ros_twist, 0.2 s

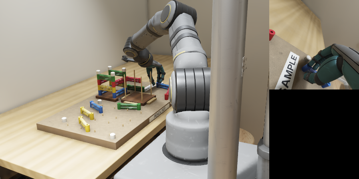R 400 -456 855, -3 -14 -99, -31 -94 15, 18, tips 13 24 105, 18 54 104, 4 54 104. Base. Camera -195 656 1230, 51 -80 -31, -85 -52 -5

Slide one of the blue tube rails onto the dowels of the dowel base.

twist: {linear: {x: 0.000, y: 0.000, z: 0.005}, angular: {x: 0.00, y: 0.00, z: 0.00}}
gripper: {position: 0.020}
thumb: {thumb_x: 0.000, thumb_y: 0.000, thumb_z: 0.000}
index: {index_x: 0.000, index_y: 0.005, index_z: -0.001}
middle: {middle_x: 0.000, middle_y: 0.006, middle_z: -0.001}
cmd_vel: {linear: {x: 0.000, y: 0.000}, angular: {z: 0.00}}
